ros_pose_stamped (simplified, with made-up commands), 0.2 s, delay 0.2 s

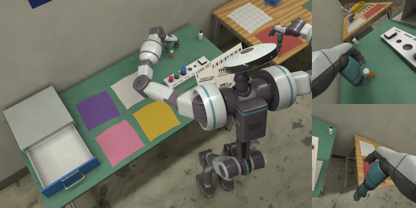R 517 -503 281, 0 0 -100, 99 -15 0, 119, tips 21 -14 152, 30 130 154, 6 130 155. L 843 131 90, 0 0 -100, -31 95 0, 53, tips 21 -21 153, 30 -95 155, 6 -94 154. Base. Camera -620 606 1742, 52 -11 -85, -28 -96 -5
right_pose: {position: {x: 0.5173, y: -0.5026, z: 0.2807}, orientation: {x: -0.757, y: -0.654, z: 0.002, w: 0.000}}
right_gripper: {position: 0.1190}
right_thumb: {thumb_x: 0.0213, thumb_y: -0.0136, thumb_z: 0.1519}
right_index: {index_x: 0.0299, index_y: 0.1296, index_z: 0.1536}
right_middle: {middle_x: 0.0058, middle_y: 0.1303, middle_z: 0.1545}
left_pose: {position: {x: 0.8435, y: 0.1308, z: 0.0897}, orientation: {x: -0.158, y: 0.987, z: 0.002, w: 0.000}}
left_gripper: {position: 0.0528}
left_thumb: {thumb_x: 0.0213, thumb_y: -0.0211, thumb_z: 0.1533}
left_index: {index_x: 0.0300, index_y: -0.0946, index_z: 0.1546}
left_middle: {middle_x: 0.0061, middle_y: -0.0940, middle_z: 0.1543}
base: {forward: 0.0000, left: 0.0000, turn_left: 0.000}

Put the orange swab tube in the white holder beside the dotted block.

right_pose: {position: {x: 0.5175, y: -0.5025, z: 0.2809}, orientation: {x: -0.757, y: -0.654, z: 0.002, w: 0.000}}
right_thumb: {thumb_x: 0.0212, thumb_y: -0.0135, thumb_z: 0.1519}
right_index: {index_x: 0.0300, index_y: 0.1295, index_z: 0.1536}
left_pose: {position: {x: 0.8437, y: 0.1309, z: 0.0569}, orientation: {x: -0.158, y: 0.988, z: 0.002, w: 0.001}}
left_gripper: {position: 0.0418}
left_thumb: {thumb_x: 0.0214, thumb_y: -0.0264, thumb_z: 0.1533}
left_index: {index_x: 0.0300, index_y: -0.0887, index_z: 0.1546}
left_middle: {middle_x: 0.0061, middle_y: -0.0896, middle_z: 0.1543}
base: {forward: 0.0001, left: 0.0000, turn_left: 0.000}
